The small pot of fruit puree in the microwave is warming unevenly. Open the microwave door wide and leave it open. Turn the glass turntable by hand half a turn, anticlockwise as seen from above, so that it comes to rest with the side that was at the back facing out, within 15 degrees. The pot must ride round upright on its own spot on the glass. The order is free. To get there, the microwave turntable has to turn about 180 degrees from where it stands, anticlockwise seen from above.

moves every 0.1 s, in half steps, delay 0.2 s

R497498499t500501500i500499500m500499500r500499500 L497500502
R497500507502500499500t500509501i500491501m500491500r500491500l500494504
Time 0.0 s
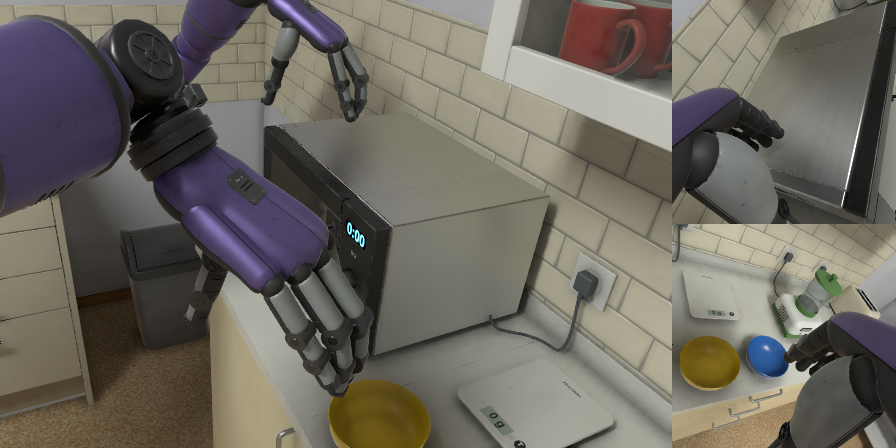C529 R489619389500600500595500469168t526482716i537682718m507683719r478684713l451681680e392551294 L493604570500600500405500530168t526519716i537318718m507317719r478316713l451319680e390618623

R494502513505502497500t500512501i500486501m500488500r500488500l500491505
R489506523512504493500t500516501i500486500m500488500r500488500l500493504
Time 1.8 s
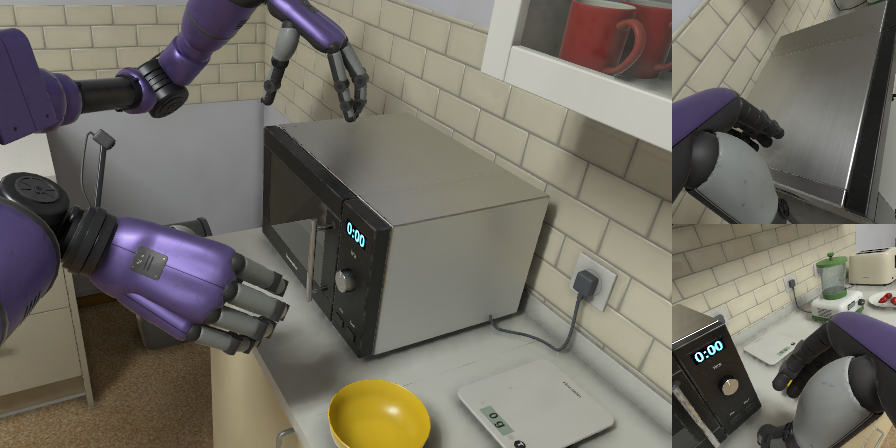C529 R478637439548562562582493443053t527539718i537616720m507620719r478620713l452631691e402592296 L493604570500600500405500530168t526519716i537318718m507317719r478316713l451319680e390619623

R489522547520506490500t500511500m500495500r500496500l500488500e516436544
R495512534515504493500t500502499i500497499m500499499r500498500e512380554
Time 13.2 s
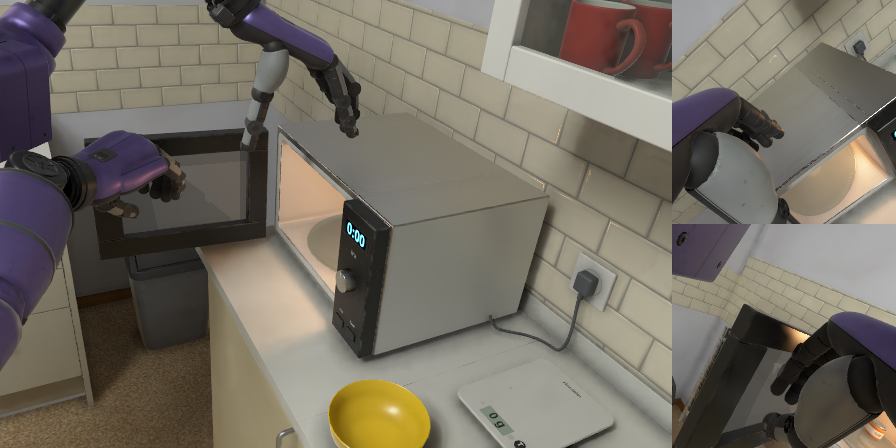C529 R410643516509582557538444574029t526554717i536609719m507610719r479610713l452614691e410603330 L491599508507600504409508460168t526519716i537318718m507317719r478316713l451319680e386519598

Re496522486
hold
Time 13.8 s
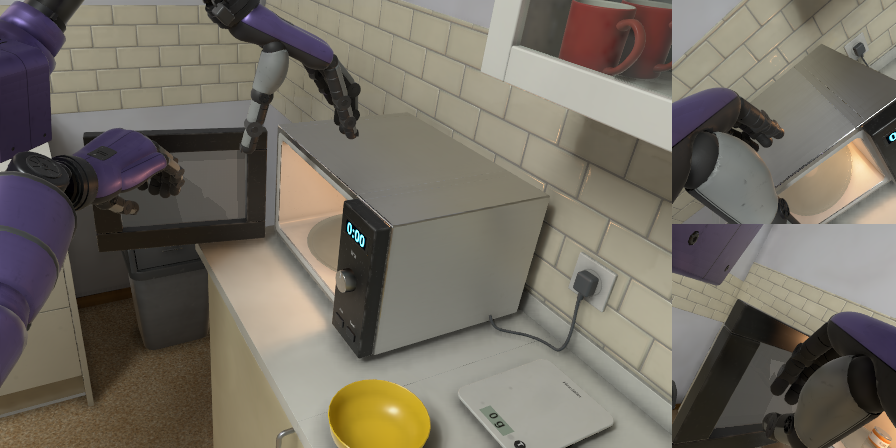C529 R409642518510581558536443573029t526554717i536609719m507610719r479610713l452614691e410608332 L491598506507600503409507459168t526519716i537318718m507317719r478316713l451319680e387517596

R498502501 L494494501
hold
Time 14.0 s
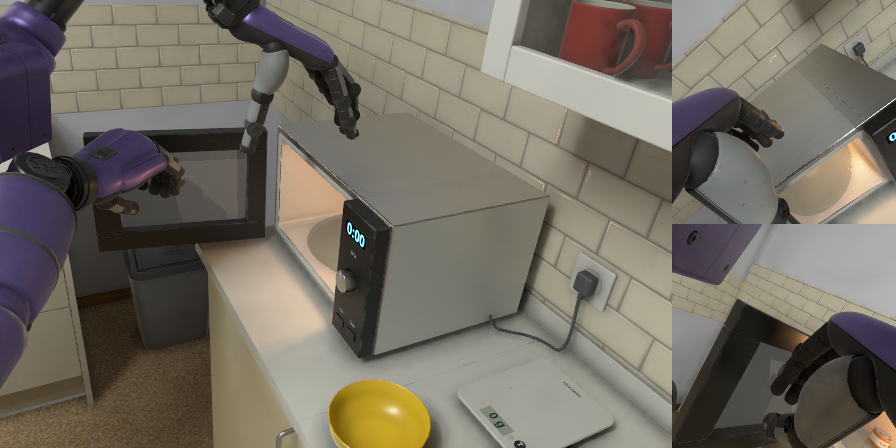C529 R409642518509581558536443573029t526554717i536609719m507610719r479610713l452614691e410608332 L491598506507600503409507459168t526519716i537318718m507317719r478316713l451319680e387517596

R497500502
hold
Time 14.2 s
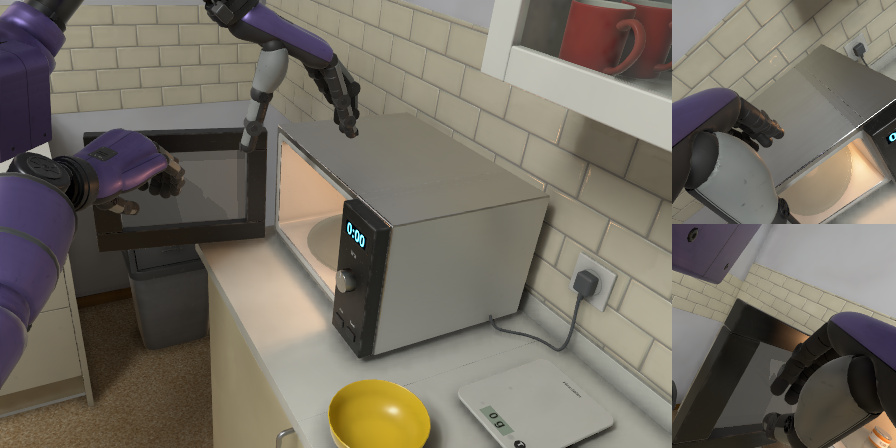C529 R409643518509581558536443573029t526554717i536609719m507610719r479610713l452614691e410608332 L491598506507600503409507459168t526519716i537318718m507317719r478316713l451319680e387517596

hold
Lt506497501i500497499
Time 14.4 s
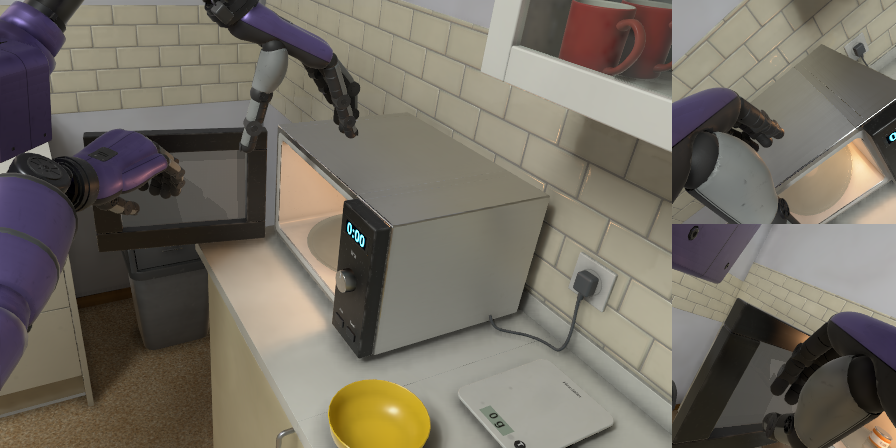C529 R409643518509581558536443573029t526554717i536609719m507610719r479610713l452614691e410608332 L491598506507600503409507459168t526519716i537318718m507317719r478316713l451319680e386517597

Lt553464503i502483493m500487499r500496499
Lt596412483i505457477m500468494r498479493l496494496
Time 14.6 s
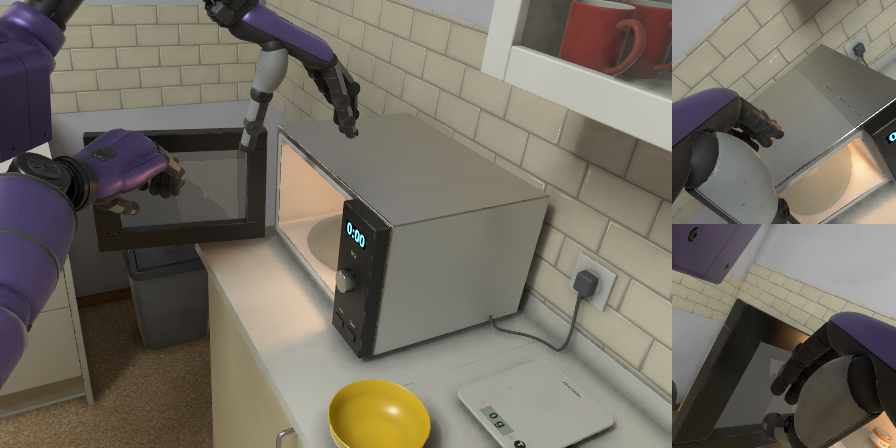C529 R409643518509581558536443573029t526554717i536609719m507610719r479610713l452614691e410608332 L491598506507600503409507459168t526519716i537317718m507317719r478316713l451319680e387517597

Lt596365448i508447465m500441480r495464485l489483488
Lt536348420i508453463m501433464r493449471l483472477
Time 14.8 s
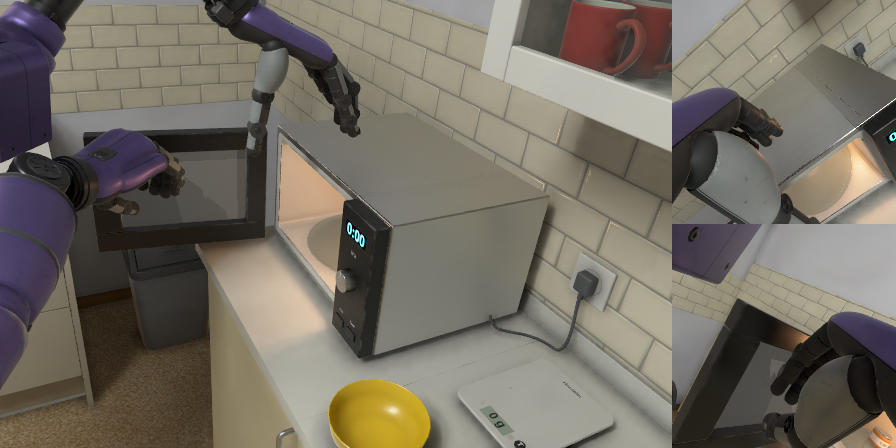C529 R409643518509581558536443573029t526554717i536609719m507610719r479610713l452614691e410608332 L491598506507600503409507459166t558501720i538308715m507310719r478314712l451319680e387517597

Lt476381429i505472474m501453470r493454467l483468470
Li502486485m501476480r496470476l489480479
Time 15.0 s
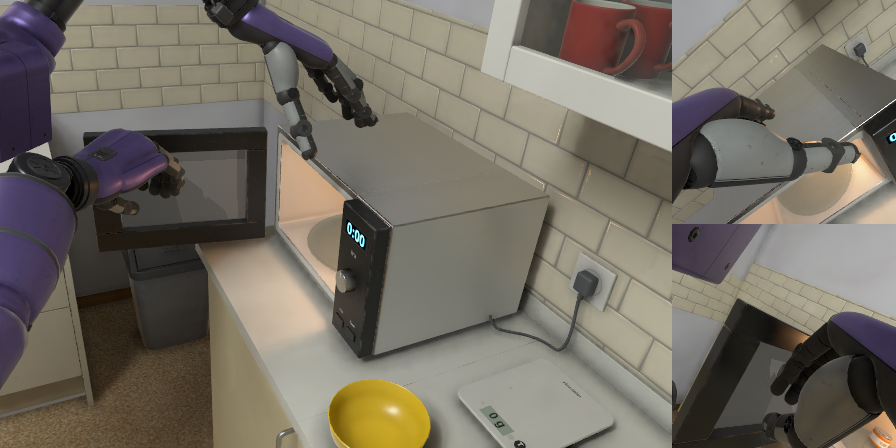C529 R409643518509581558536443573029t526554717i536609719m507610719r479610713l452614691e410608332 L491598506507600503409508459114t635411686i543272693m507269707r475288702l445312675e387517596

Lt480484493i500495494m500497497r499495495l496495494
Lt496511511i490527523m499533523r501515513l498497496
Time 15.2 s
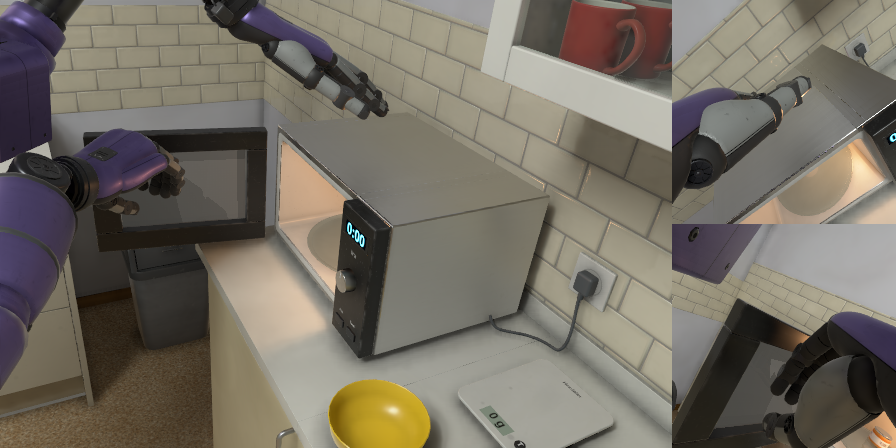C529 R409643518509581558536443573029t526554717i536609719m507610719r479610713l452614691e410608332 L491598506507600503409508459057t615330635i546256679m508237684r470255679l434291657e387517596

Lt493536522i484583544m498617535r504583536l502531521
Lt473558520i485635537m501673481r509653500l515599521
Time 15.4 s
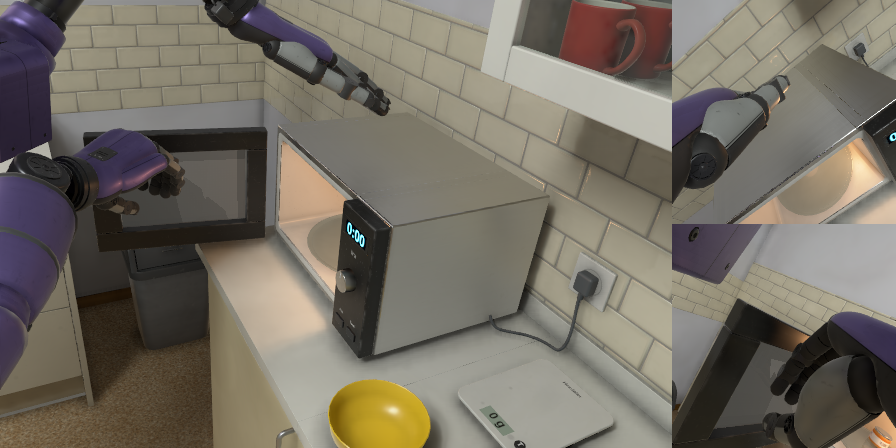C529 R409643518509581558536443573029t526554717i536609719m507610719r479610713l452614691e410608332 L491598506507600503409507459049t602322633i545258681m508236683r470253677l432291657e387517597

L497498502500500500500t451574504i495622516m504645431r511654434l527637474
Lt450565489i501566498m502570424r509589411l523603432
